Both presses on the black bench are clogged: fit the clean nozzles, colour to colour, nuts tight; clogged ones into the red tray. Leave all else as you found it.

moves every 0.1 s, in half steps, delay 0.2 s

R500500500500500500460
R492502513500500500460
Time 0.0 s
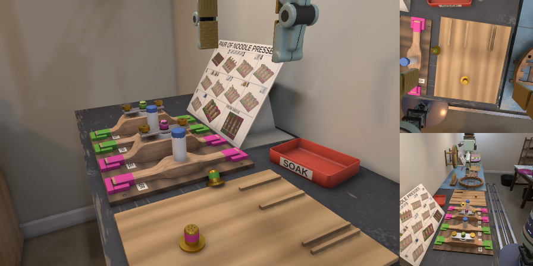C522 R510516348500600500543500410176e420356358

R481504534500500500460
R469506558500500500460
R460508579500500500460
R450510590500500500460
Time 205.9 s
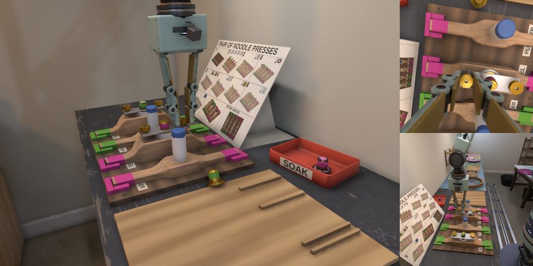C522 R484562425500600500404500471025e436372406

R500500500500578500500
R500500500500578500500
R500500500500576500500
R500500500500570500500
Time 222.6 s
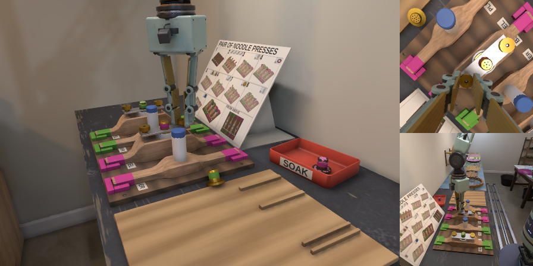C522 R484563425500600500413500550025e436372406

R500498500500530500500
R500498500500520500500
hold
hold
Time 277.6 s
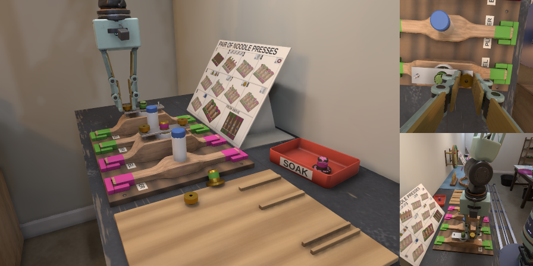C522 R438563462500600500413500450025e410367435

R500500500500420500500
R502500500500420500500
R502500500500420500500
R500500500500420500500
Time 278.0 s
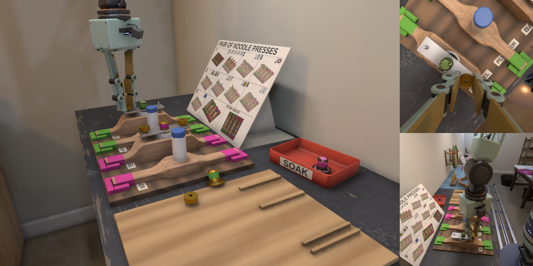C522 R438563462500600500458500409025e410367435

R500500500500420500500
R500500500500420500500
R500500500500420500500
R500500500500420498500
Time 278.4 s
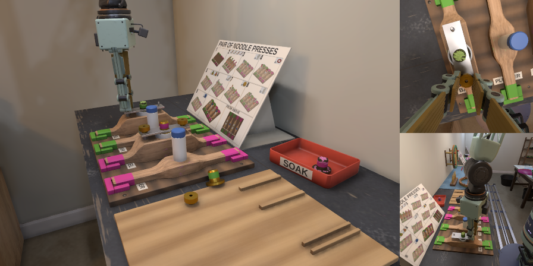C522 R438563462500600500519500402025e410367435

R500500500500420498500
R500500500500420500500
R500500500498420502500
R500500500500420500500
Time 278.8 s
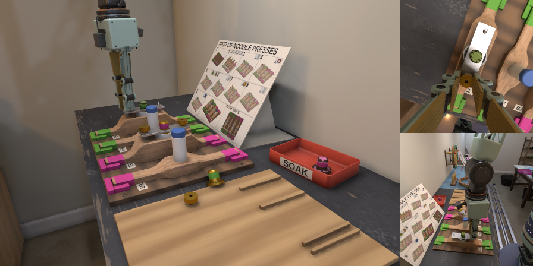C522 R438563462500600500573500431025e410367435

R500500502502420500500
R500500500500420500500
R500498500500420500500
R500498500500420500500
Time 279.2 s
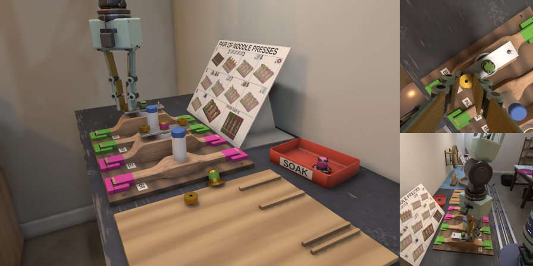C522 R438563462500600500599500487025e410367435

R500498500500420500500
R500498500500420500500
R500498500500420500500
R500498500500420500500
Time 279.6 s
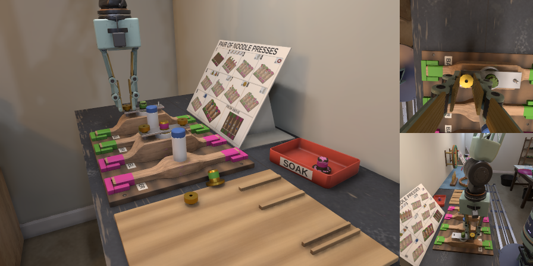C522 R438563462500600500588500547025e410367435

R500498500500420500500
R500498500500420500500
R500498500500420500500
R500498500500420500500
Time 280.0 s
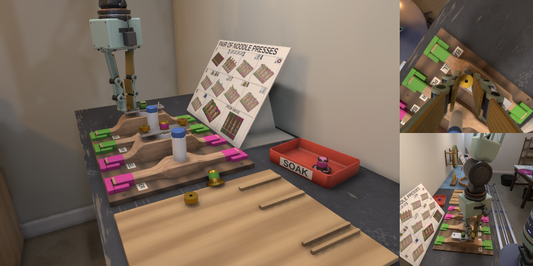C522 R438563462500600500544500590025e410367435

R500498500500420500500
R500498500500422500500
R500498500500428500500
R500498500500440500510
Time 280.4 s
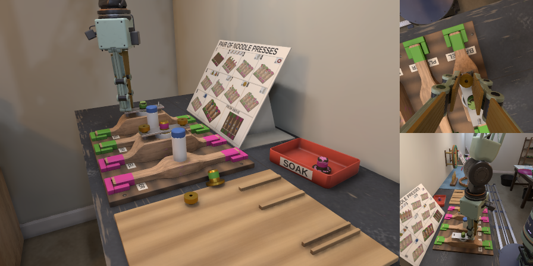C522 R438563462500600500484500599025e410367435

R500498500500466500500
R500498500500488500500
hold
hold
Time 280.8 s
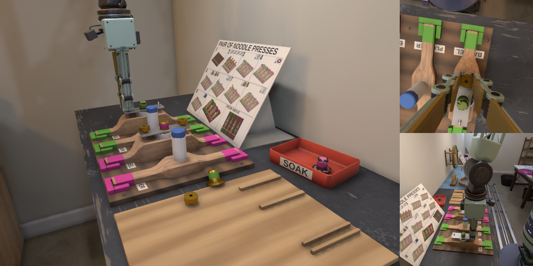C522 R438563462500600500456500590025e410367435

hold
hold
hold
R500502500500506500500
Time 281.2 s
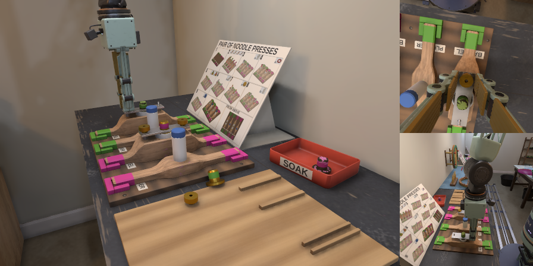C522 R438562462500600500456500590035e410367435

R500502500500526500500
R500500500500550500500
R500500500500566500500
R500500500500576500500
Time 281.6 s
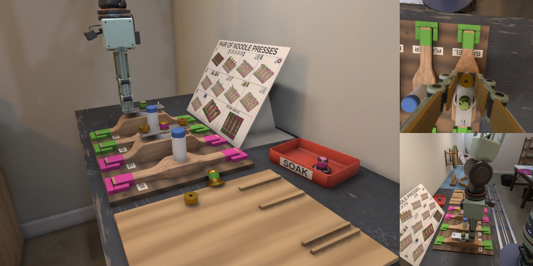C522 R438563462500600500475500597035e410367435

R500500500500578500500
R498500500500578500500
R500500500500578500500
R500500500500578500500
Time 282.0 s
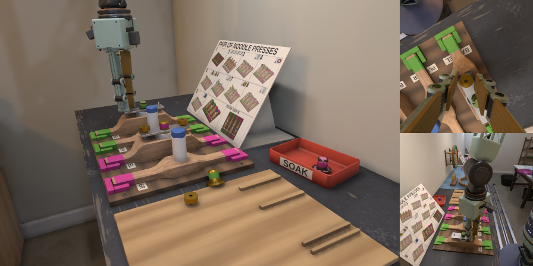C522 R438563462500600500533500594035e410367435

R500500500500580500500
R500500500500580500500
R500500500500578500500
R500500500500578500500
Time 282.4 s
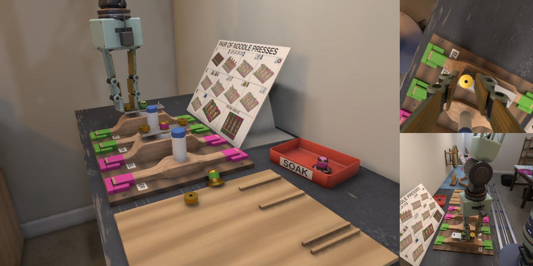C522 R438563462500600500582500558035e410367435

R500500500500578500500
R500500500500578500500
R500500500500578500500
R500500500500578500500
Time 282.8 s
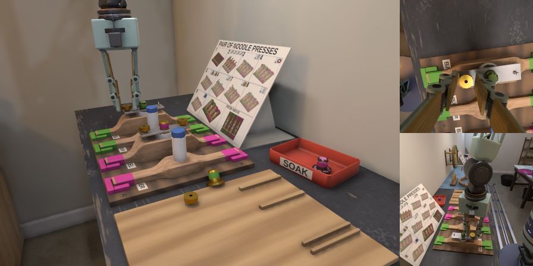C522 R438563462500600500600500501035e410367435

R500500500500578500500
R500500500500578500500
R500500500500578500500
R500500500500578500500
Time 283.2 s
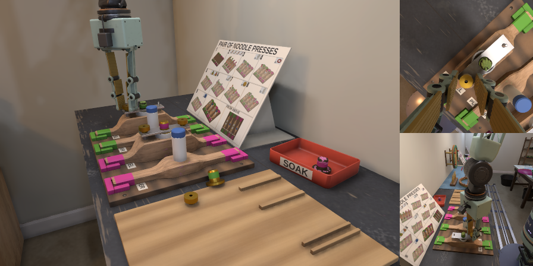C522 R438563462500600500582500443035e410367435

R500500500500578500500
R500500500500580500500
R500500500500580500500
R500500500500578500500
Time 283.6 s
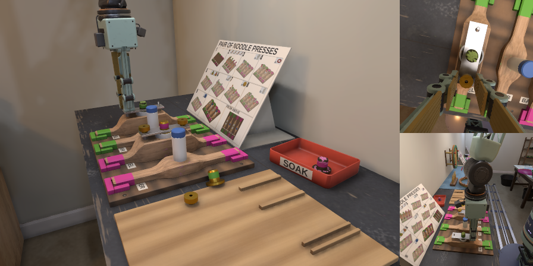C522 R438563462500600500535500406035e410367435

R500500500500578500500
R500500500500578500500
R500500500500578500500
R500500500500578500500
